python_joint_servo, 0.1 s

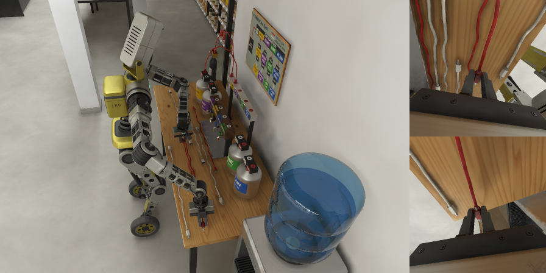R joints 49 94 -86 78 88 -48 -95, 276 -669 67, 6 -22 -97, 99 -10 8, 16. L joints 66 -9 -99 89 67 -97 14, 279 -87 72, 2 20 -98, -100 -4 -3, 16. Torso joints 435. Base. Camera 65 -1419 1321, 19 72 -67, 97 -22 4
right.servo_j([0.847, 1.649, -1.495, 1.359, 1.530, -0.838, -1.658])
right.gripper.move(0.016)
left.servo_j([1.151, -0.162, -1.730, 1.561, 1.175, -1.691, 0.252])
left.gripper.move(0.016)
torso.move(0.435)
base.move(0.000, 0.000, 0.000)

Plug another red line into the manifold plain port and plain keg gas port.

right.servo_j([0.887, 1.669, -1.460, 1.341, 1.664, -0.857, -1.661])
right.gripper.move(0.000)
left.servo_j([1.202, -0.075, -1.659, 1.651, 1.166, -1.651, 0.274])
left.gripper.move(0.000)
